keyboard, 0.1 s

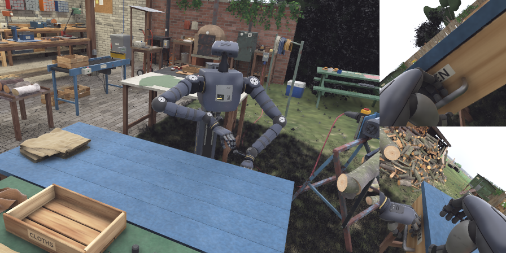R 301 732 1523, 30 90 -30, 66 -43 -61, 56, tips 15 11 125, 21 82 126, 4 83 125, -12 83 122, -27 85 109. L 391 919 1462, -23 81 -54, 31 58 75, 27, tips 14 -22 124, 21 -68 125, 4 -60 122, -12 -67 120, -27 -72 109. Base. Camera 1621, 3 38 93, 100 -9 0

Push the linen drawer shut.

R> x1 L> z15 middle 1 -2 0
